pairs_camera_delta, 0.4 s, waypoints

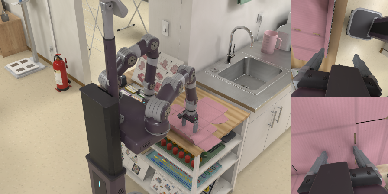R 287 200 2141, 1 82 57, 68 41 -61, 84. L 29 103 2144, 3 82 57, -72 41 -55, 94. Base. Camera 1393, -1 -82 -57

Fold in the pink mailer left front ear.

R: position x=-1 y=+4 z=+1 rotation rx=-0.2 ry=-0.2 rz=+0.0 grip=+1 | L: position x=-38 y=+57 z=+21 rotation rx=-0.1 ry=-0.6 rz=+0.8 | base forward=+0 left=+0 turn_left=+0.0
